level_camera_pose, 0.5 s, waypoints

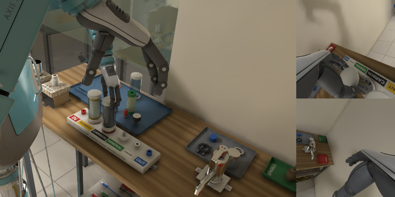R -19 227 404, 0 100 0, 100 0 2, 96, tips 15 -12 123, 21 106 124, 4 106 125. L -91 596 903, -1 100 0, -56 0 83, 49, tips 15 -15 124, 24 -79 125, 6 -79 125. Base. Camera 771, 5 53 84, 99 -10 0
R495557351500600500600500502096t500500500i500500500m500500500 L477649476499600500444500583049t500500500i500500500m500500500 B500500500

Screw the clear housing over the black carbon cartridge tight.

L477649476500600500505500600036t500483497i499510499m501510498
